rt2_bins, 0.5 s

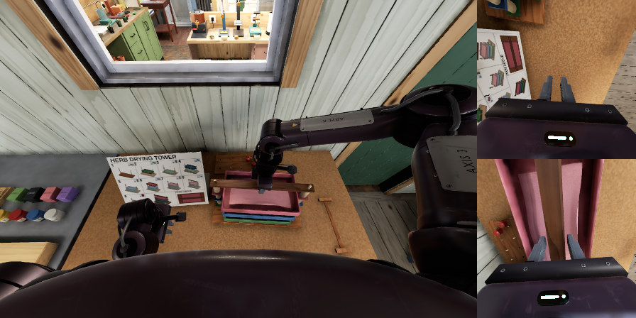R 414 -93 250, 0 0 -100, -100 6 0, 42. L 256 249 232, 6 0 -100, -100 1 -6, 16. Base. Head 0 54. Camera 127 0 841, 58 0 -82, 0 -100 0

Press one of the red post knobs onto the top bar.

0 136 128 160 128 128 119 157 128 128 128 128 128 128 217 128 128 128 128 128
